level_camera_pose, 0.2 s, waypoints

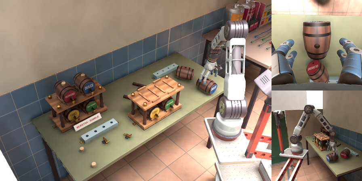R 539 1211 1654, 0 100 0, -75 0 -66, 119, tips 18 -68 146, 18 68 147, -18 68 146, -18 -68 147. Base. Camera 1329, 0 63 78, 100 0 0
R635803664500600500425500434119t500500500i500500500m500500500r500500500 B500500500

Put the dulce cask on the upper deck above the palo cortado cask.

R635804663500600500425500434120r500500499
